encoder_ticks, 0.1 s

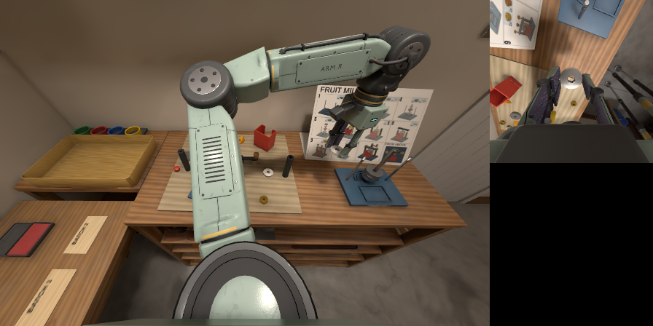R joints -18 114 77 100 -117 -98 -13, 598 -284 1001, -1 1 -100, -96 -28 1, 38. Torso joints 611. Base. Head 0 49. Camera 234 0 1338, 66 0 -75, 0 -100 0
1847,3345,2925,3181,721,931,1901,38,611,0,0,2048,2049,2601

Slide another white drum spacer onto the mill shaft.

1952,3359,2961,3089,730,931,1888,30,611,0,0,2048,2049,2600
